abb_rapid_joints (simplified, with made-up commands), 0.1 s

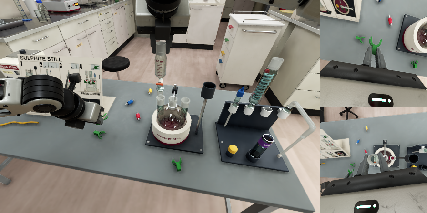R joints 111 3 -87 75 82 -85 64, 528 67 368, 49 10 -86, 16 -99 -1, 27. L joints 92 74 -102 133 58 -68 64, 412 266 162, 47 -1 -88, -3 -100 0, 12. Torso joints 395. Base. Head 8 42. Camera 123 12 515, 74 10 -67, 14 -99 0
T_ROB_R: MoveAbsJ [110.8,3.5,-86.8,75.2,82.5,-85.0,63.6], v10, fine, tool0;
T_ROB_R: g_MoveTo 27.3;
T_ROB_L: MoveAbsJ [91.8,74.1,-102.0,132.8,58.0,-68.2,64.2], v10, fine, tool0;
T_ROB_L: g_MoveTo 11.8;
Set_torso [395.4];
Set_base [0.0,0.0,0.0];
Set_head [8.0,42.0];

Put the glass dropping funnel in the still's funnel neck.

T_ROB_R: MoveAbsJ [110.7,3.2,-87.2,75.3,82.2,-85.1,63.7], v20, fine, tool0;
T_ROB_R: g_MoveTo 0.2;
T_ROB_L: g_MoveTo 0.0;
Set_base [0.1,-0.1,0.0];
Set_head [7.9,42.0];
